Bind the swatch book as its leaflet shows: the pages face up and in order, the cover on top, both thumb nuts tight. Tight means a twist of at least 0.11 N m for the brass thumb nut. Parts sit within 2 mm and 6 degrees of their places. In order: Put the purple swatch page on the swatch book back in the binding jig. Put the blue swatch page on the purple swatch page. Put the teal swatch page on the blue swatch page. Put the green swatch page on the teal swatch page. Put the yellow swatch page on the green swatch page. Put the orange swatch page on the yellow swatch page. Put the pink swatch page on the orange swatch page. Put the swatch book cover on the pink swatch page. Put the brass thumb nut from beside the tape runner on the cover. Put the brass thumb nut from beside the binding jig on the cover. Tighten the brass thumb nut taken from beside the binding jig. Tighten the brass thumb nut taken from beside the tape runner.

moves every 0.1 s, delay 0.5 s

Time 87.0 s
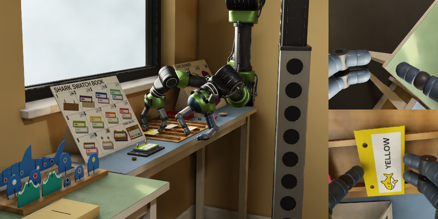C510 R486619798500600500589500454047t500468646i512532647m488532647e577571832 L520591635477585453408466483027t500523629i512478631m488478631e573572743

Rt500512500i500488500m500488500
R501500501500501500500t500512500i500488500m500488500
R501502501t500503499i500498499m500498499
Rt500507497i500495498m500495498
Rt500511496i500492497m500492497
Rt500512496i500490498m500490498
Rm500490498
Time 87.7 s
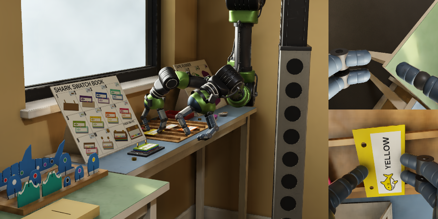C510 R486618797500600500589500454039t500472647i512528648m488528648e577571832 L520590635476585453408465483027t500523629i512478631m488478631e573572743

hold
R501501501
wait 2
R501495501
R502485501
R509478496
R523478488
R528484474
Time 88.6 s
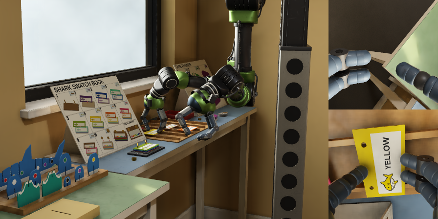C510 R486619797500600500589500454039t500472645i512529647m488529647e576571832 L520590635477585453408465483027t500523629i512478631m488478631e573572743

R521492459
R508497447
R498500441
R493500439
R492500440
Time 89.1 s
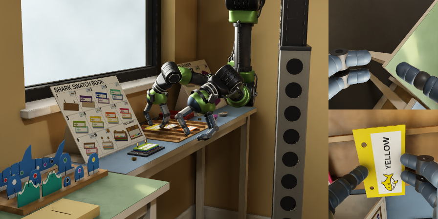C510 R492612793499600500589501454039t500473645i512529647m488529647e579571832 L520590635477585453408466483027t500523629i512478631m488478631e573572743

R492499441
R493499441
R493499441
R493499442
R493499449
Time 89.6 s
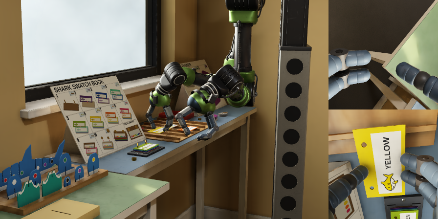C510 R491611768500600501589501454039t500473645i512529647m488529647e569567819 L519591634477585453408466483027t500523629i512478631m488478631e573572743

R495499459
R497499471
R499499481
R499499489
hold
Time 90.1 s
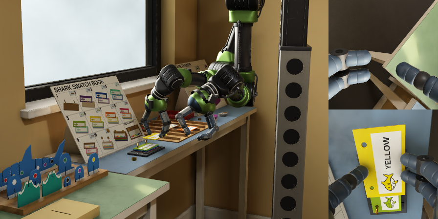C510 R488612742500600501589500454039t500473645i512529647m488529647e558557800 L520591634477585453408466483027t500523629i512478631m488478631e573572743

hold
hold
hold
R494499500499500499500
R487500499
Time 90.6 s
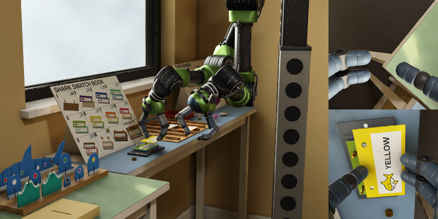C510 R486612733500600500589500454039t500473645i512529647m488529647e555551793 L520590635477585453408465483027t500523629i512478631m488478631e573572743

R483502498
R485504498500499499500
R491505498
R496506500
R500508501
R501509501
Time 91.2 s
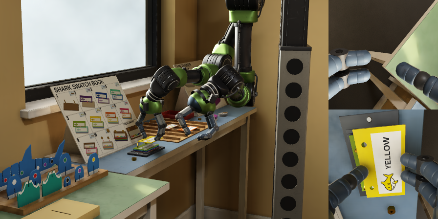C510 R483612732501600499589499454039t500473645i512529647m488529647e552549791 L520590635477585453408465483027t500523629i512478631m488478631e573572743

R501507501
hold
hold
hold
R501501501
